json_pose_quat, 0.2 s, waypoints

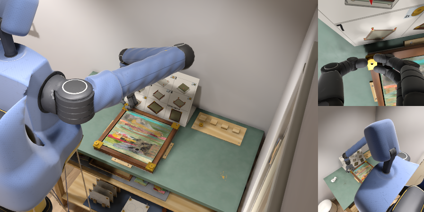R 710 -77 45, -1 0 -100, -25 -97 0, 13, tips 0 -19 158, 15 15 159, -15 17 160. Base. Camera -646 -861 1571, 66 28 -70, 43 -90 5
{"arm": {"position": [0.710, -0.077, 0.045], "rotation": [0.001, 0.992, -0.128, -0.003], "gripper": 0.013, "thumb": [0.000, -0.019, 0.158], "index": [0.015, 0.015, 0.159], "middle": [-0.015, 0.017, 0.160]}, "base": [0.000, 0.000, 0.000]}

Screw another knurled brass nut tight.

{"arm": {"position": [0.712, -0.078, 0.045], "rotation": [0.002, 0.936, -0.352, 0.000], "gripper": 0.001, "thumb": [0.000, -0.013, 0.155], "index": [0.015, 0.012, 0.157], "middle": [-0.015, 0.010, 0.157]}}
